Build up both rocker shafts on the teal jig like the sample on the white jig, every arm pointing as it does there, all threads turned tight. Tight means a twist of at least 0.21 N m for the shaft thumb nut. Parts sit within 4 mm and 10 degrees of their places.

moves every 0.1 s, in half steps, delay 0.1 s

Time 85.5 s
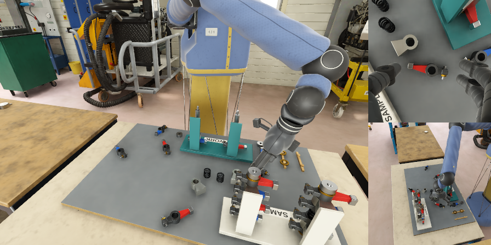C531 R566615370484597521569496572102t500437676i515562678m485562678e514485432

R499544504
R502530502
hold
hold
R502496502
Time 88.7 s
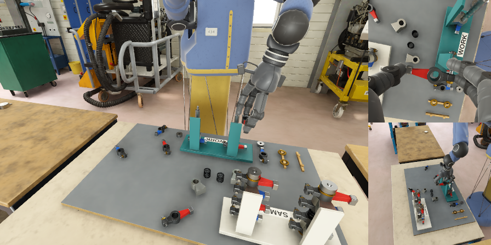C531 R550575386475597505506497600078t500447676i515539677m485557678e497444445

R441476564502420500500e407464529
R442484560500422500500
R444488561500422500500
R443492565502422502500
R441494564502422502500e411468548
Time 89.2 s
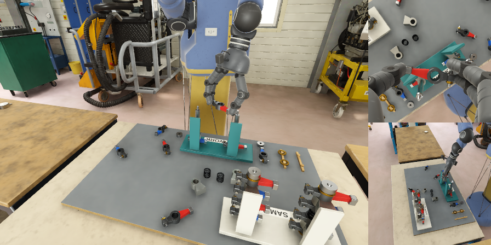C531 R532571402478597486435497576078t500447676i515539677m485557678e473429456

R444500559502426500500e408478546
R449506553502432500500
R460510541502448500500e410520522
R474512528502466500500e420542505
R489508514502484500500e452534497
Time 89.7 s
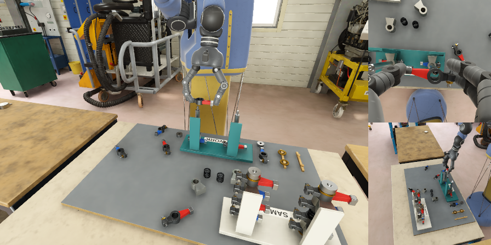C531 R519573416490597476403496525078t500447676i515539677m485557678e448425467

hold
hold
R504496503500500500500
R502496502
R500498502
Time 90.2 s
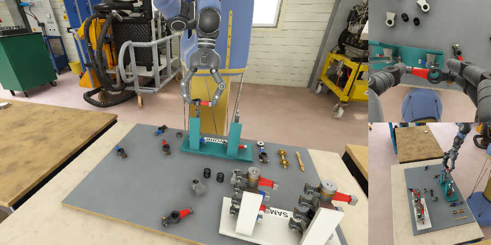C531 R518574416491597476402496520078t500447676i515539677m485557678e443428467

R500508500498500500500e480528488
R502518498494500497500e463554479
R502522498e466556477
R500520500e479548480
R502518502e483542483
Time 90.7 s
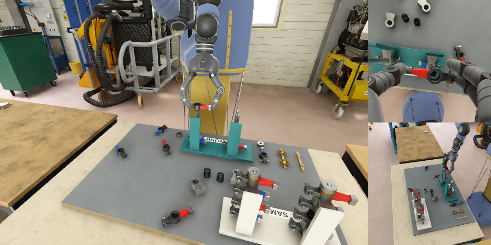C531 R518579416493596474402498520078t500447676i515539677m485557678e437436464

R504518503e483542483
R504532503e477566473
R502548502e477578469
R500562502
R502568502
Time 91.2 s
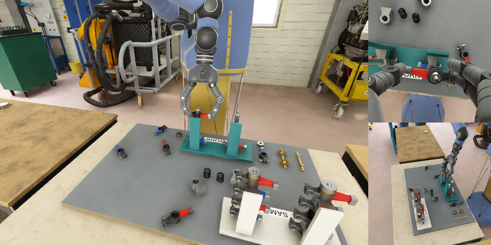C531 R518589416493596474402498520078t500447676i515539677m485557678e433451457

R503568505498498502500
R501566504498496502500e495564475
R502548502500496500500e483566483
R500530502500496500500e481554490
R501512504e484530497
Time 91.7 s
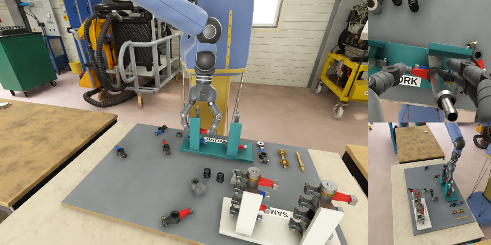C531 R518606416493596474402498518078t500447676i515539677m485557678e433467450

hold
hold
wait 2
Rt500508500m500489500
R502498502t500501500m500499500
Rt500499500i500501500m500501500
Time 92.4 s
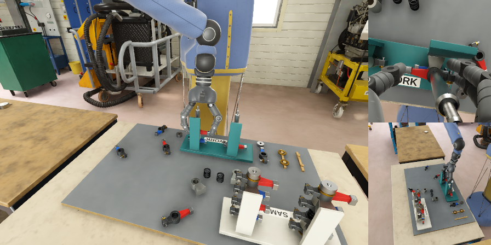C531 R518607416493596474401498517079t500446677i515539677m485557678e432470449

Rt500498500i500503500m500503500
Rt500497500i500505500m500503500
Rt500493500i500512500m500507500
Rt500493500i500517501m500505500
Rt500497500i500515501m500501500
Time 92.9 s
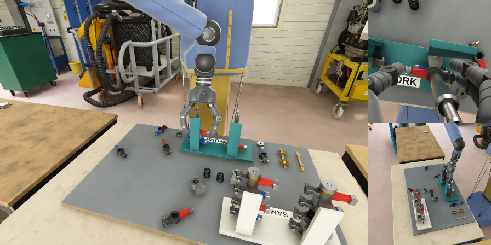C531 R518608416493596474401498517091t500441677i515546677m485562678e432470449

Rm500497500
Rm500495500
Rt500501500
hold
hold
R502474502t500501500i500499500m500498500
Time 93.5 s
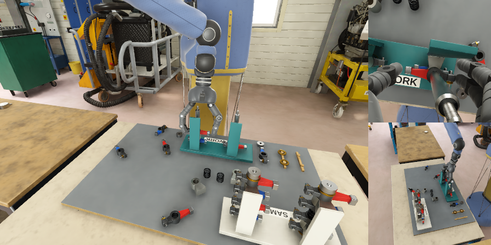C531 R518607416493596474401498517097t500439677i515558678m485559678e432470449

R502446502t500506500i500495500m500495500
R500416502t500502500i500498500m500498500e485452528
R494400501502502500500t500507500i500494500m500494500e476440538
R474402499506508499500t500499500i500501500m500501500e463448546
R450414495511516498500e448464551
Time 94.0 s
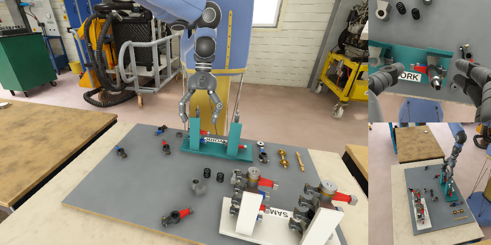C531 R517591416493596474402498517090t500443677i515555678m485556678e429459455

R418438491517524497500i500503500e430484556
R390462489521532496500e418506558
R378488487524536492500e417524553
R376506487524536492500e422536548
R380524490522536492500e431546542
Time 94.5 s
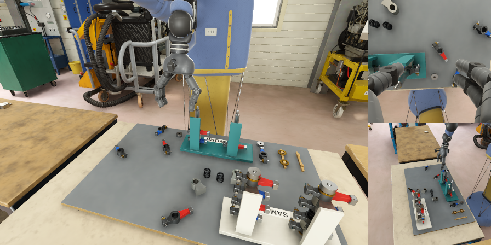C531 R493577413494599491409498541092t500442677i515556678m485557678e410456471

R381534492520536492500e435550541
R384544490518534489500e440554538
R388554491516532489500e445558534
R392564492514532488500e454560528
R400572493512528488500e461560523
